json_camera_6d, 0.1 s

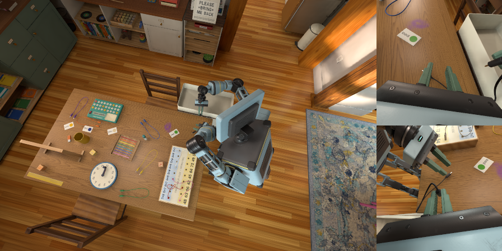R 107 -106 1393, -6 91 42, -100 -6 -1, 11. L 69 13 1403, -60 -15 78, 57 -77 29, 32. Base. Camera 1417, 4 -34 -94
{"right": {"position": [0.107, -0.106, 1.393], "rotation": [-0.011, 0.420, -0.908, -0.998, -0.058, -0.015], "gripper": 0.011}, "left": {"position": [0.069, 0.013, 1.403], "rotation": [-0.555, -0.622, -0.552, 0.571, -0.768, 0.290], "gripper": 0.032}, "base": [0.000, 0.000, 0.000]}

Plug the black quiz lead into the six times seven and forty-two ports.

{"right": {"position": [0.098, -0.107, 1.397], "rotation": [-0.011, 0.420, -0.908, -0.998, -0.059, -0.015], "gripper": 0.000}, "left": {"position": [0.067, 0.018, 1.404], "rotation": [-0.644, -0.449, -0.619, 0.310, -0.893, 0.326], "gripper": 0.032}, "base": [0.000, 0.000, 0.000]}
